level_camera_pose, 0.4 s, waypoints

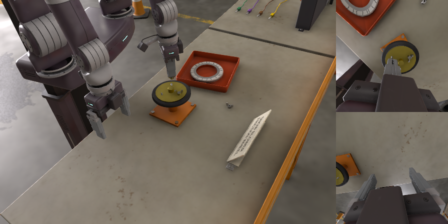R -208 567 565, 0 100 0, -57 0 -82, 94. L -42 596 823, 1 100 0, 20 -1 -98, 3. Base. Camera 750, -6 69 72, 100 9 0
R448642391500600500443500418094 L489649456501600500520499402003 B500500500

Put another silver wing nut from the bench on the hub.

R448642391501600500443500418094 L488655455500600500520499402000
